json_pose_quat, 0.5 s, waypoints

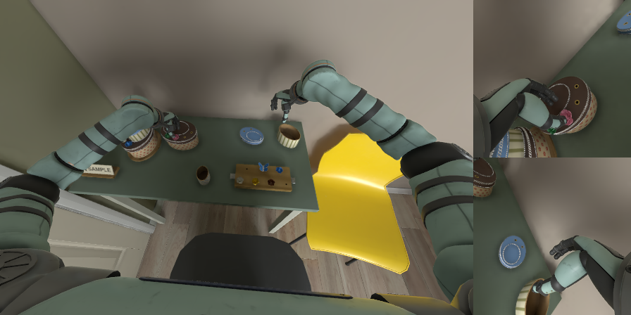R 582 -115 172, 1 0 -100, 90 43 0, 60, tips 13 3 105, 18 75 105, 3 76 105. L 538 285 98, -1 0 -100, -100 2 1, 31, tips 13 -18 105, 20 -61 105, 5 -62 105. Base. Head 4 51. Camera 124 5 569, 54 4 -84, 7 -100 -1
{"right": {"position": [0.582, -0.115, 0.172], "rotation": [0.003, 0.536, 0.844, 0.001], "gripper": 0.060, "thumb": [0.013, 0.003, 0.105], "index": [0.018, 0.075, 0.105], "middle": [0.003, 0.076, 0.105]}, "left": {"position": [0.538, 0.285, 0.098], "rotation": [0.003, 0.700, -0.715, -0.004], "gripper": 0.031, "thumb": [0.013, -0.018, 0.105], "index": [0.020, -0.061, 0.105], "middle": [0.005, -0.062, 0.105]}, "base": [0.000, 0.000, 0.000], "head": [0.069, 0.882]}

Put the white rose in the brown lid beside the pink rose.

{"right": {"rotation": [0.004, 0.536, 0.844, 0.000], "gripper": 0.061, "thumb": [0.014, 0.003, 0.105], "index": [0.017, 0.075, 0.105], "middle": [0.004, 0.075, 0.105]}, "left": {"position": [0.511, 0.243, 0.108], "rotation": [-0.002, 0.699, -0.715, 0.001], "gripper": 0.033, "thumb": [0.014, -0.016, 0.105]}}
